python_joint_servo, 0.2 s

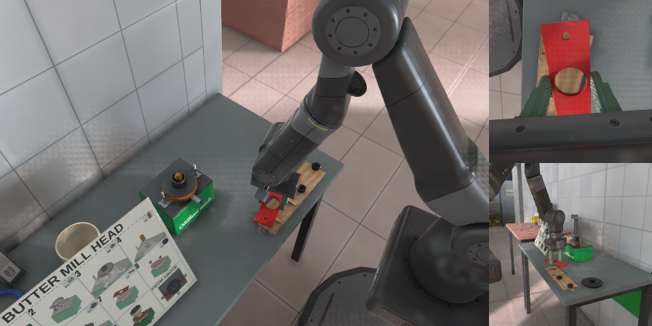R joints -7 52 106 0 22 89, 461 -19 56, 0 0 -100, 99 14 0, 47. Torso joints 412. Base. Camera 284 482 868, 29 -55 -78, -87 -50 3
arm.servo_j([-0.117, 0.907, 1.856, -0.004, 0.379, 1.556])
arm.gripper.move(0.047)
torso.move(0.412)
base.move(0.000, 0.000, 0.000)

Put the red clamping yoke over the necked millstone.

arm.servo_j([-0.143, 0.841, 1.782, -0.003, 0.520, 1.624])
arm.gripper.move(0.028)
